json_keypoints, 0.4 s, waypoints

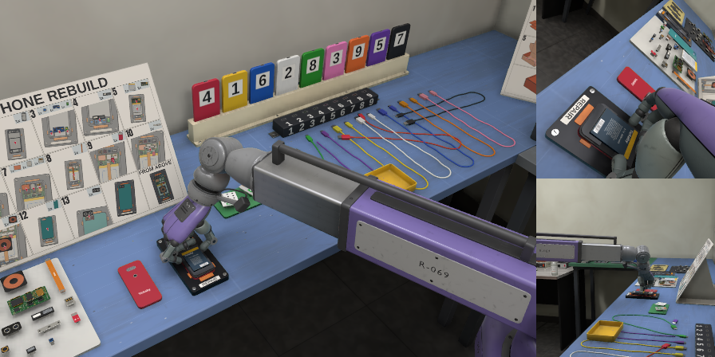R 688 -156 16, -9 -10 -99, 65 75 -13, 22, tips 16 19 106, 17 76 105, 6 36 87, -9 31 78, -18 32 70. Base. Camera 363 553 851, 18 -75 -63, -96 -26 3
{"arm": {"points": [698.9, -143.7, 134.6, 674.7, -171.8, 18.5, 702.1, -140.0, 12.8], "thumb": [16.4, 19.0, 105.9], "index": [16.6, 76.5, 105.5], "middle": [5.8, 36.2, 86.5], "ring": [-8.6, 31.1, 78.4], "little": [-18.4, 31.9, 70.1]}, "base": [0.0, 0.0, 0.000]}

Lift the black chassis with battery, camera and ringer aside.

{"arm": {"points": [698.8, -143.7, 134.6, 680.5, -165.1, 17.3, 696.2, -146.8, 14.0], "thumb": [17.6, 34.3, 101.8], "index": [18.9, 61.1, 99.5], "middle": [6.8, 34.2, 82.5], "ring": [-8.6, 30.1, 74.4], "little": [-16.8, 30.9, 66.5]}}
